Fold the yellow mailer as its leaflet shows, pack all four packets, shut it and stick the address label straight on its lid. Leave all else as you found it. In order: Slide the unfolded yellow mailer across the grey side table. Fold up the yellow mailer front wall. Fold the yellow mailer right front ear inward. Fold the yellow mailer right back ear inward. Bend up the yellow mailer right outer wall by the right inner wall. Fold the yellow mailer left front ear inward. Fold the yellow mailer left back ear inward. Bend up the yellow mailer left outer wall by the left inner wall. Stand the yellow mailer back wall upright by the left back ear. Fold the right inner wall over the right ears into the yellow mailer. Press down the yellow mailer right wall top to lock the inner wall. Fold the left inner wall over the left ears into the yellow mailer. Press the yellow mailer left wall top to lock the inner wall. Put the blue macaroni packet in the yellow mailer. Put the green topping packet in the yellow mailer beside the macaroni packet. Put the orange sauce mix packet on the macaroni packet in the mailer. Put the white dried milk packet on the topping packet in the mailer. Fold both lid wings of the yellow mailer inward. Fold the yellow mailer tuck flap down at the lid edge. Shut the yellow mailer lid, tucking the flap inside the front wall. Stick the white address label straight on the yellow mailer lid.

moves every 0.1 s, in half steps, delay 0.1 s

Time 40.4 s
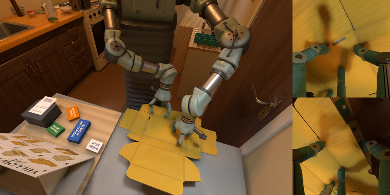C546 R525664376489594468597517517077t500454646i540523647m459523646e466583400 L549662337500600500468500405058t500536647i532482646m467482646e585559378

Lt500502500i502497501
Li502499501
hold
Lm495501502
Li502501502
Lm495502502
hold
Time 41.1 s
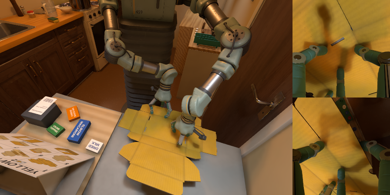C546 R525664376489594468597517517076t500454646i540523647m460523646e466583400 L548662337500600500468500405061t500538646i533479646m468479646e585559377

Li502501502m495502502
Li503501502m495502502
Li503502502
Lm495503501
L498502501500500500500
L498510501
R497492499 L498520501i503502501
R491480495500496500500 L498526501m496502501
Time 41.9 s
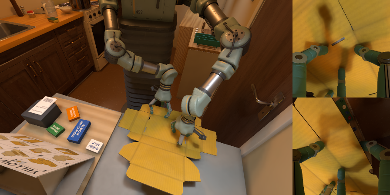C546 R525664376489594468597517517076t500454646i540523647m460523646e466583400 L548662337501600501468501405061t500538646i532480647m466481647e584559377

R487466490502494499500t500502500i498499500m502499500 L499532503
R491456484t500505499i493496499m507496499 L499538503
R496450476506496498500t500510499i486491498m513492498 L499540503m498500501
R502450469512498497500t500516497i477486494m520488495 L500540504t500497500i497505500m505502500
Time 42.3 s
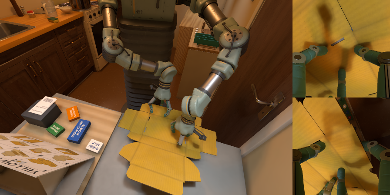C546 R524660375490594468597517519072t500457646i540524647m464521646e464581398 L548662336500600501469501405062t500537646i533479646m465481646e584559377

R503452460516500496500i479487494 Lt500494499i492508499m510505499
R502456452517500495500t500497501i498499500m494503502 L500540506t500492499i489509498m513507498
R498462447517500495500t500494503i500502502m491506504 Li489510498
R492470443517500493500
